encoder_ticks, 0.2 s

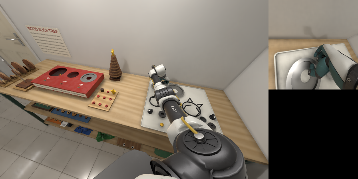R joints 53 37 28 -7 -71 69, 481 -686 15, 0 9 -100, -7 -99 -9, 16, tips 17 25 107, 17 69 108, 6 43 75, -10 40 66, -21 39 59. Torso joints 308. Base. Head -36 41. Camera 91 -55 611, 57 -43 -70, -58 -81 3
2656,2466,2368,1969,1243,2829,16,17,25,107,17,69,108,6,43,75,-10,40,66,-21,39,59,308,0,0,2048,1644,2519

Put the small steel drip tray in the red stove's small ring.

2676,2458,2308,1950,1288,2839,16,17,24,106,17,68,107,6,43,74,-10,40,66,-22,39,59,308,0,0,2048,1644,2519
